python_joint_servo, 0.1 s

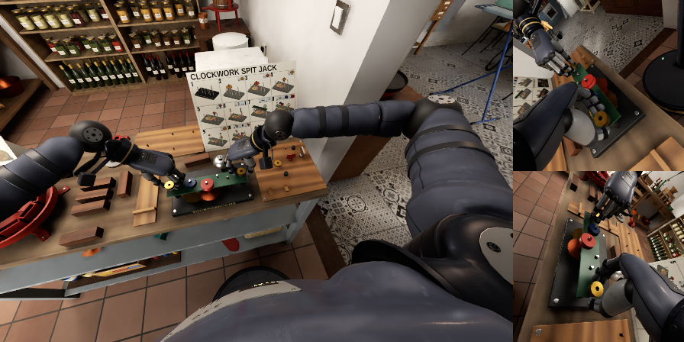R joints 80 47 -95 116 74 -46 9, 460 -69 921, 0 0 -100, 43 90 0, 31, tips 14 24 124, 24 69 125, 6 70 125, -10 41 61, -22 40 54. L joints 68 50 -75 97 109 -72 -65, 473 159 920, 0 0 -100, 25 97 0, 28, tips 15 -24 124, 23 -67 125, 5 -68 125, -10 -43 56, -22 -42 51. Torso joints 702. Base. Camera 120 -20 1403, 55 -16 -82, -28 -96 0
right.servo_j([1.404, 0.816, -1.654, 2.030, 1.283, -0.801, 0.150])
right.gripper.move(0.031)
right.move_thumb(0.014, 0.024, 0.124)
right.move_index(0.024, 0.069, 0.125)
right.move_middle(0.006, 0.070, 0.125)
right.move_ring(-0.010, 0.041, 0.061)
right.move_little(-0.022, 0.040, 0.054)
left.servo_j([1.187, 0.870, -1.309, 1.698, 1.898, -1.251, -1.127])
left.gripper.move(0.028)
left.move_thumb(0.015, -0.024, 0.124)
left.move_index(0.023, -0.067, 0.125)
left.move_middle(0.005, -0.068, 0.125)
left.move_ring(-0.010, -0.043, 0.056)
left.move_little(-0.022, -0.042, 0.051)
torso.move(0.702)
base.move(0.000, 0.000, 0.000)

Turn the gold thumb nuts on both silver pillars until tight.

right.servo_j([1.410, 0.784, -1.637, 1.903, 1.653, -0.834, -0.424])
right.move_thumb(0.015, 0.024, 0.124)
right.move_ring(-0.010, 0.041, 0.063)
right.move_little(-0.021, 0.039, 0.058)
left.servo_j([1.172, 0.954, -1.320, 1.819, 1.788, -1.074, -0.823])
left.move_thumb(0.016, -0.025, 0.124)
left.move_middle(0.005, -0.069, 0.125)
left.move_ring(-0.010, -0.042, 0.057)
left.move_little(-0.022, -0.041, 0.052)
